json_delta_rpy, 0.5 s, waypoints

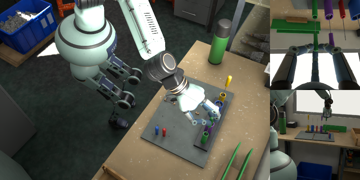R 573 -461 198, 71 -15 -69, 53 76 37, 14, tips 0 -12 145, 12 12 147, -14 9 147. Base. Camera 498 -890 905, -23 55 -80, 96 28 -8

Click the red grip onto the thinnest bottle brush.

{"arm": {"position": {"x": 0.5, "y": 0.0, "z": -1.4}, "rotation": {"roll": 0.1, "pitch": 0.0, "yaw": 0.0}, "grip": 0.23, "thumb": {"thumb_x": 0.0, "thumb_y": -13.0, "thumb_z": 0.5}, "index": {"index_x": 9.0, "index_y": 0.5, "index_z": -0.8}, "middle": {"middle_x": -7.6, "middle_y": 3.3, "middle_z": -0.1}}, "base": {"forward": 0.1, "left": 0.1, "turn_left": 0.0}}
